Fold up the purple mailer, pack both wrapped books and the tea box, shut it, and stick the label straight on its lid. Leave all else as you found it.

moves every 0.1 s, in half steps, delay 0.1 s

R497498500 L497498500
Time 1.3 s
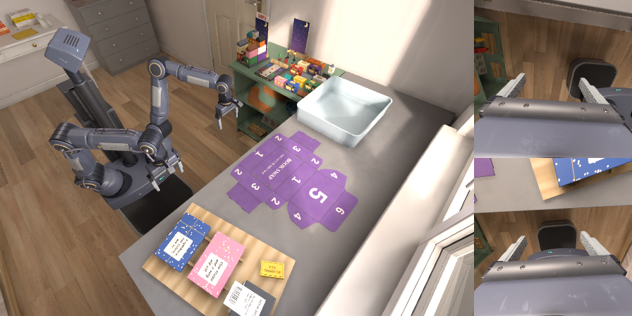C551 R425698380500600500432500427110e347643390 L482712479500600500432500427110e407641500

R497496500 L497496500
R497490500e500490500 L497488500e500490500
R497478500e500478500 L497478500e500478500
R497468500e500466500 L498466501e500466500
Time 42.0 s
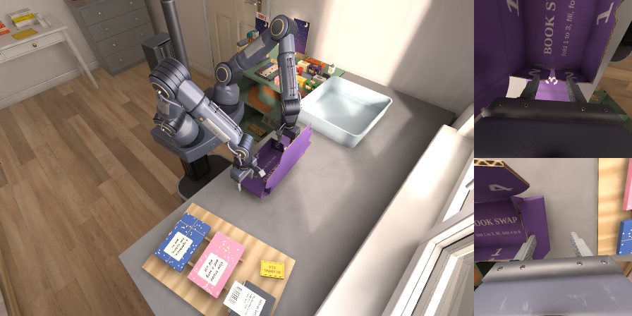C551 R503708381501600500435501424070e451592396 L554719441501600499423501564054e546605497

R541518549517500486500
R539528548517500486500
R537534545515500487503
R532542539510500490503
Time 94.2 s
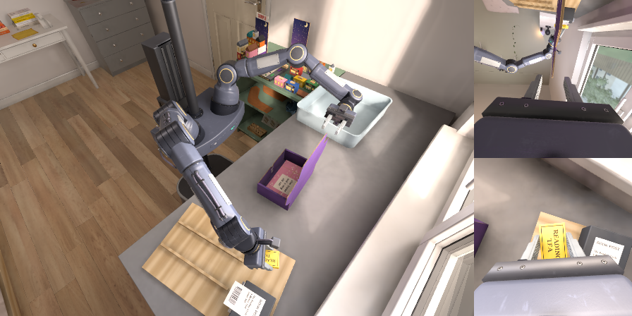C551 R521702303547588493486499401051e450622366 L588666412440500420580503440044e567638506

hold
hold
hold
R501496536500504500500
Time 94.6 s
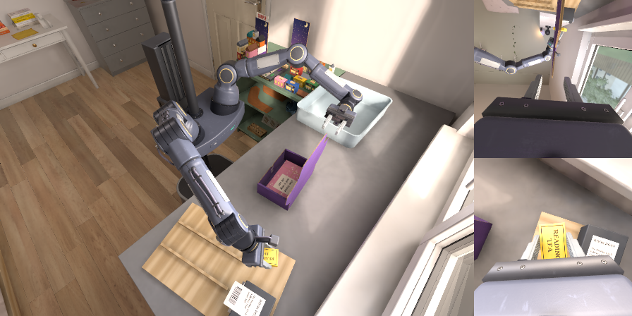C551 R520700303547588493486500401051e450621367 L588666412440500420580503440044e567638506

R501496574500506500500
R504494608500508500500
R501496621500510500500
R500496629500510500500
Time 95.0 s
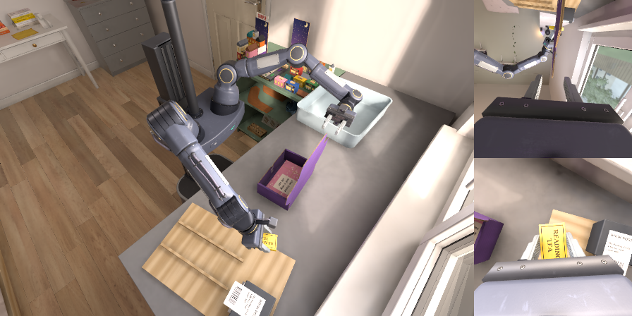C551 R521700318547588491482500402051e448611373 L588666412440500420580503440044e567638506

R500496632501510502500
R497496632501512502500
R496496630501514502500
R493496630502514499500
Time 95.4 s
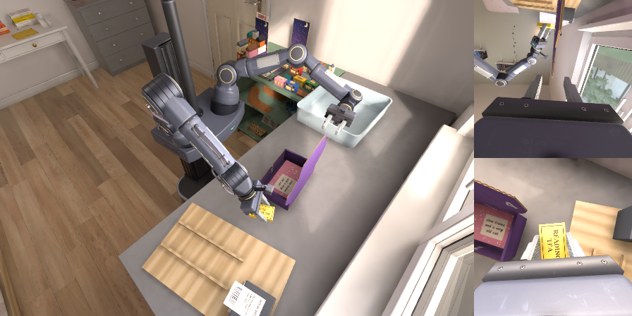C551 R521699345545588487473499404051e446597386 L588666412440500420580503440044e567638506

R495496629502516499500
R502496628501520502500
R515494625501522502500
R542494613501524502500
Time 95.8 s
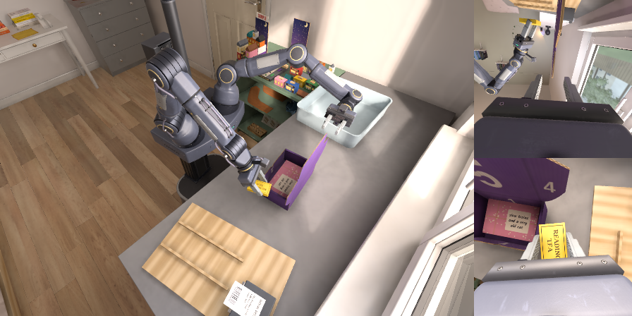C551 R520698370543588482461500408051e448588403 L588666412440500420580503440044e567638506

R569494599500528500500
R595494577500526500500
R607498564500522500500e594538611
R600532542500516500500e597558573
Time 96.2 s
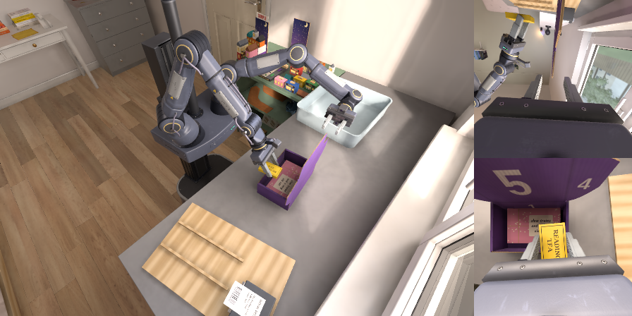C551 R538698390538589474443500418051e469589434 L588666412440500420580503440044e567638506

R579572523500510500500e596570532
R550606501e590576493
R531614490
R511596488
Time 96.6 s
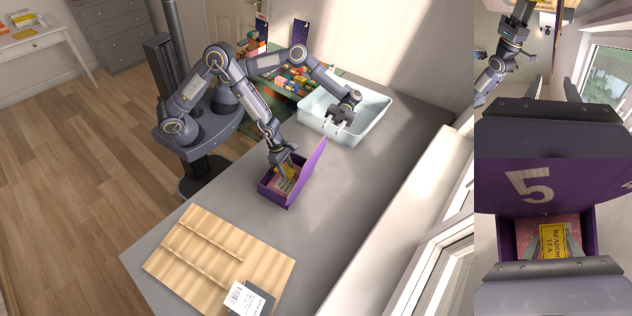C551 R550713393536589472439499420051e483600439 L588666412440500420580503440044e567638506

R504564492
R502536496
R502520499500500497523
R499510498
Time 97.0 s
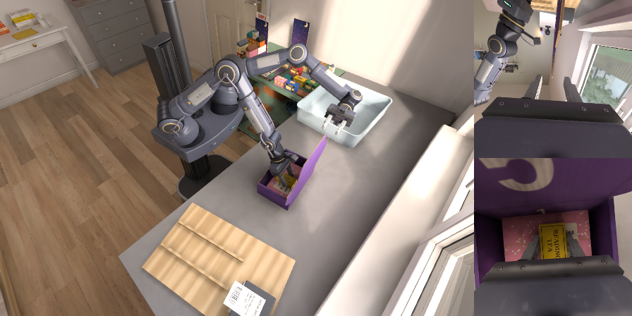C551 R552726392537589472440500420051e492610434 L588666412440500420580503440044e567638506

hold
hold
hold
hold
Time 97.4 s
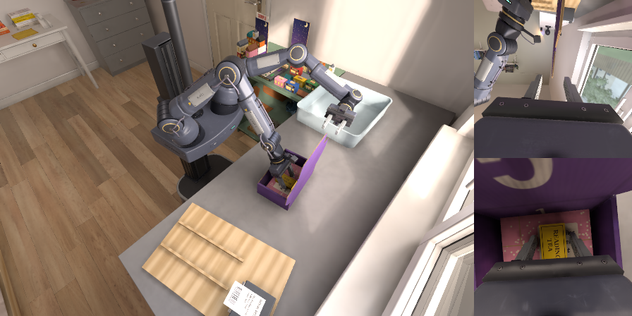C551 R552727391538588472440500420073e492611434 L588666412440500420580503440044e567638506

R497500500
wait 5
R496498498
hold
hold
hold
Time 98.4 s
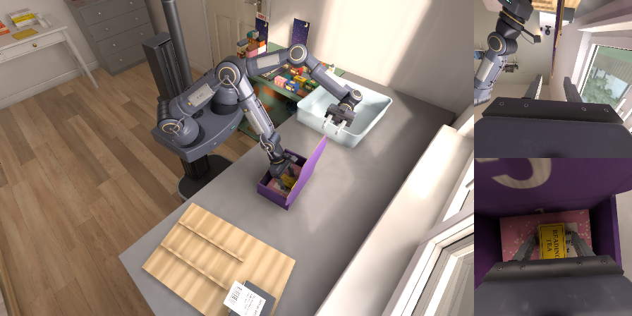C551 R552727391538588472440500420074e492611433 L588666412440500420580503440044e567638506

R497466500 L484498484
R496430498500496500500 L473500468499500498492
R488398495501484502500 L465498461
R474388490500470503492 L470498467
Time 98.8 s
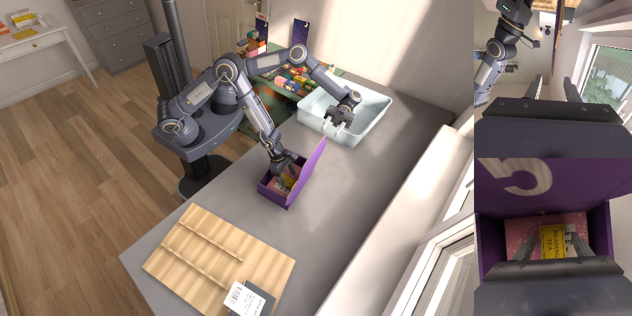C551 R552721391538588472440500420074e489607434 L586666409440500420580503440044e566637505

R462390485501452504500 L481498480
R453406481501436507500 L492498494500498500492
R453418474501428507500
R456426472499424506492 L498498501500500500492
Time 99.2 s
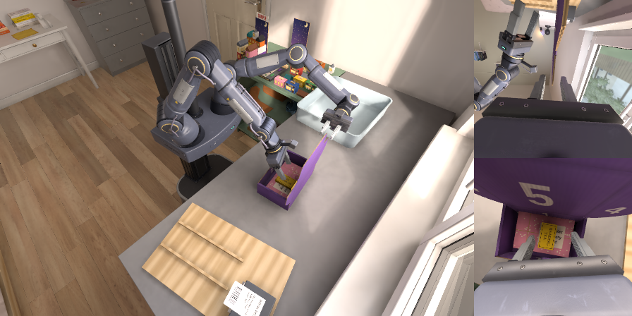C551 R545699389542590485468499405070e469592419 L582666404440500420580502440030e566637503

R459432463501424504492e419500411
R462440454502424506492 L497498500500500500492
R463446440502424506492
R462454425502426506492 L498498501500500500494
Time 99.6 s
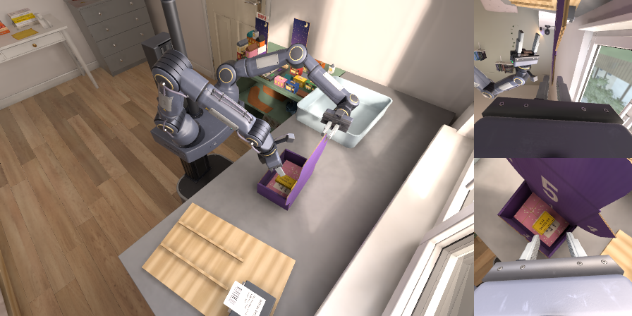C551 R537685381540591508521499402054e451590400 L582666404440500420580503440014e566637503

R458464408502426506492
R463476398502430506494 L498500501500500500497
R489490395502442506500
R519502404503456503500 L496498501499500498500
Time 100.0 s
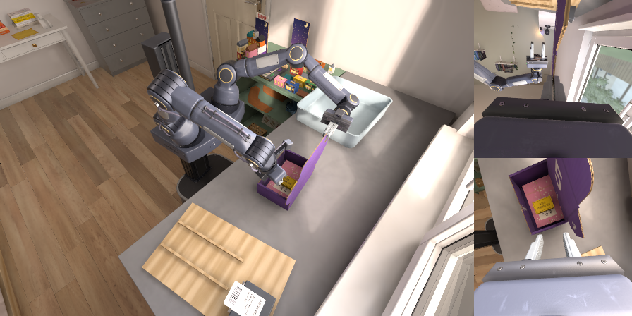C551 R530677363527593526566502425040e450598387 L582666404440500420580503440002e566637503

R542510429501474502500 L491500505489500483500
R552512457 L483500511475500466500
R538506484 L472506520460500448500
L466512525448500431500
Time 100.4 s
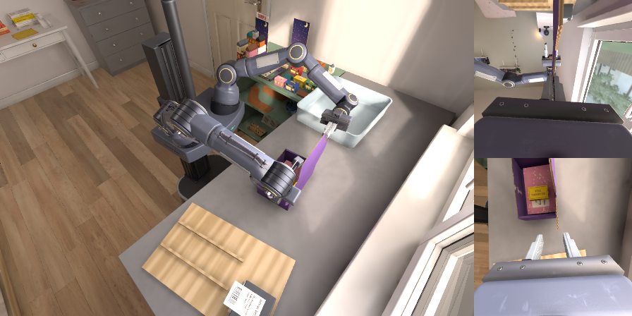C551 R537679347519592533580504440040e464615378 L581666405440500420580489441002e566636505

L466522525439500420500
L469530523436500416500e509522542
R500500500 L474538522435500411500
L478544518435500411500
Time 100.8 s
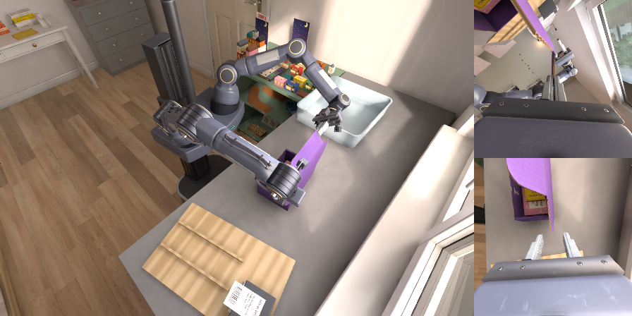C551 R539679347520593532580504440040e466618377 L574669410440499420559432457002e567636513

L486548511435500411500
L492550506435500411500
L500550500433500413500
L506548495433498413500
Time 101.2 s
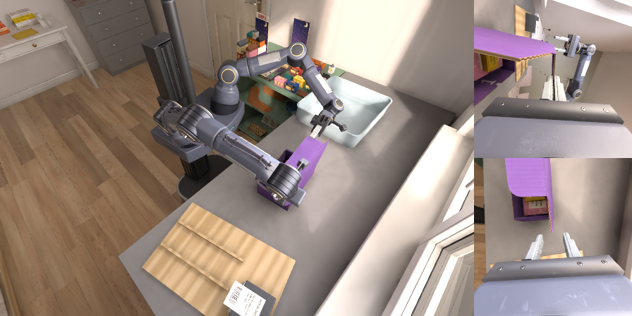C551 R539679347520593532580504440040e466618377 L571680412440500420497400503002e569647519

L512544490433498413500
L520540486436498413500
L523530484442498423500
L520520483451498434500
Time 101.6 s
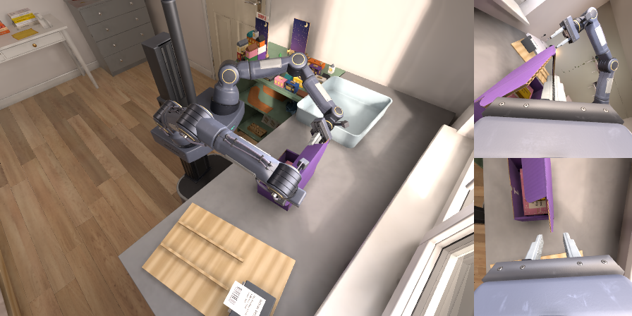C551 R539679347520593532580504440040e466618377 L574688410440500420449424539002e571657518

L512510490468498459500
L503500497487498485500
L491490505512498518500
L482480512534498544526
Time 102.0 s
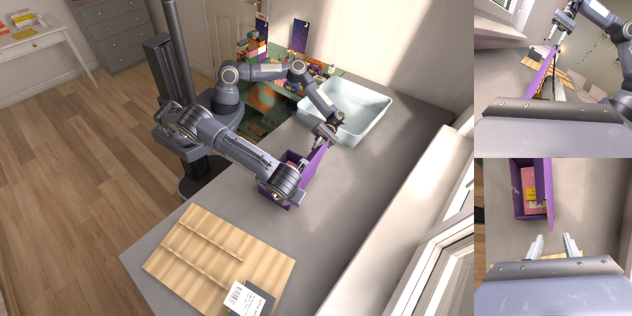C551 R539679347520593532580504440040e466618377 L577691408440500420430452553002e571662516

L476468518552500566500
L474460519561500580500
L479454515564500584500
L485452510563500583500
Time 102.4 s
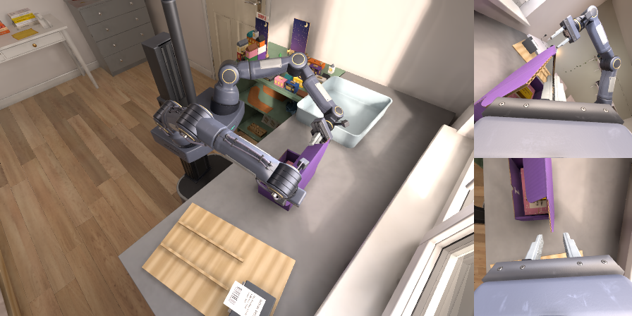C551 R539679347520593532580504440040e466618377 L573686411440500420458415531002e570654519

L492456506559500578500
L498462504552500566500
L505476506532500541500
L510488515513502515512
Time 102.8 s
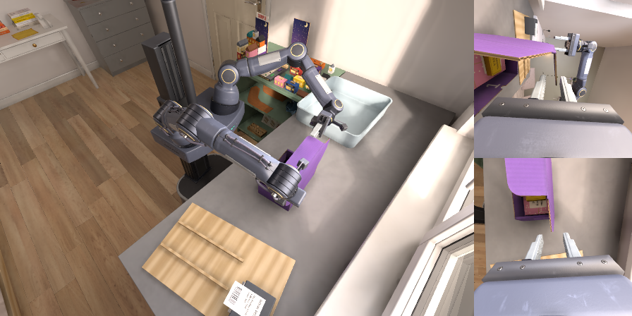C551 R539679347520593532580504440040e466618377 L571678412440500420510401492028e568642519

L526498538501504494500
L541496557495510478500
L538494552489520452500
L524492535484532427500
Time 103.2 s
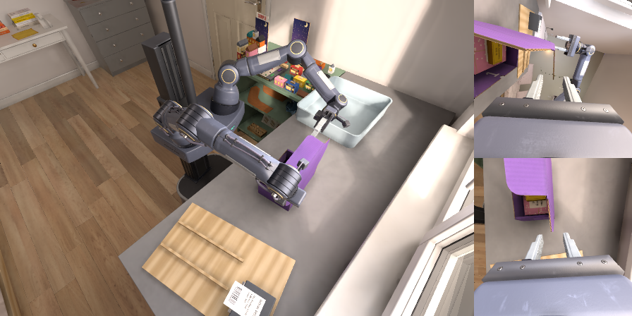C551 R539679347520593532580504440040e466618377 L577676419438503422511401487040e568641520

L513490523483540413500
L515490521483540410500
L519490520482540409500
L525492521483542410500
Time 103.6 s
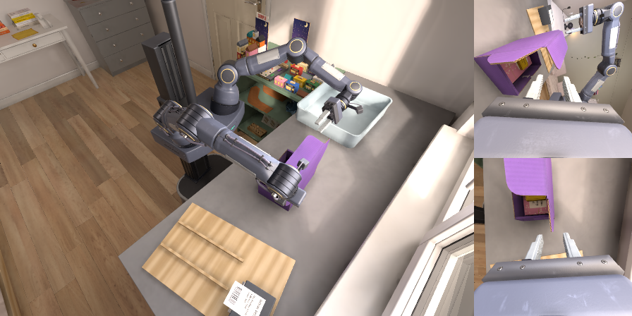C551 R539679347520593532580504440040e466618377 L581675425430533437456410502040e566635514

L529498513487546412500
L532506505492548415500
L538516492499552418500
L544522484505554421500
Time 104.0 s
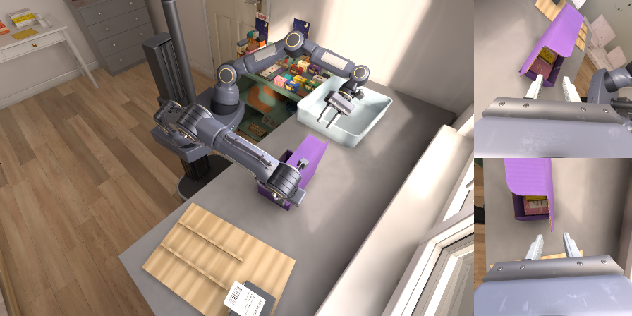C551 R539679347520593532580504440040e466618377 L587675428445569453417453530040e562626509

L539522481505548431500
L531518485505536447500
L518510493505522468500
hold
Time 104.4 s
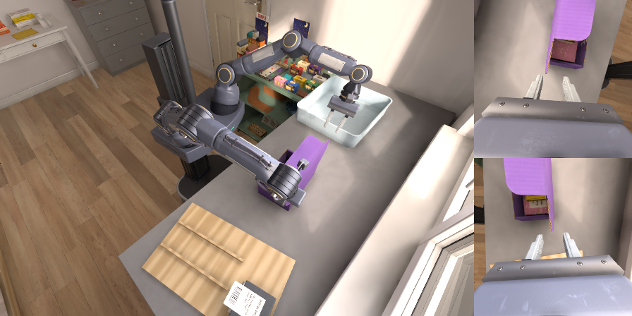C551 R539679346520593532580504440040e466618377 L596679425471591470418492557040e559621500

L500500500
hold
hold
hold
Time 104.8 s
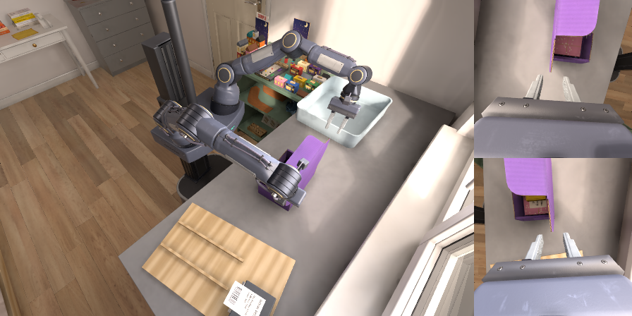C551 R539679347520593532580504440040e466618377 L597679424475593472420496560040e558621498

hold
hold
R500498503
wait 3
R501532514496500495500 L491532489495504494500
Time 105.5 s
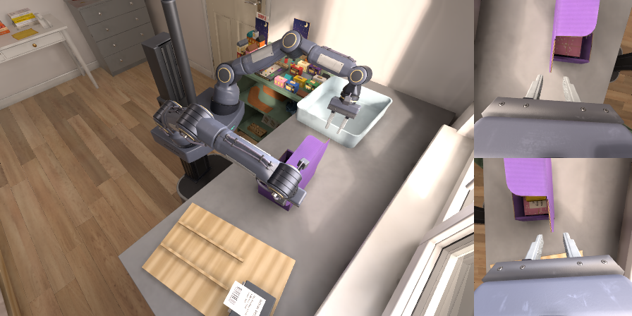C551 R539679347520593532580504440040e467618378 L597679424474593472420496560040e558621498

R505562525494500492500 L485562479492506491500
R506566526495500494500 L485566479
R507546518497500497492 L489546483497500497492
R506532513 L491530489
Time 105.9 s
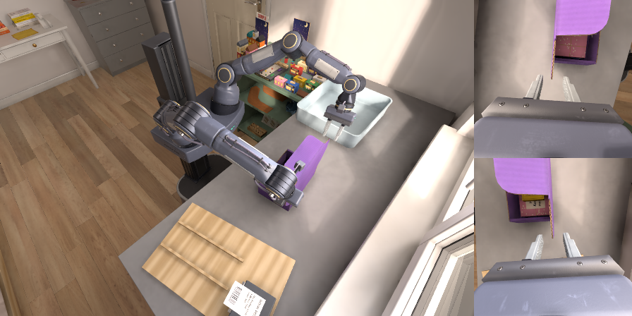C551 R540689350523593529580499440040e464616378 L595689421477593470422501562040e559622499

R503520510 L491520495
R501508504499500498492 L494510499
hold
R498498501500502500492 L498498501500500500492
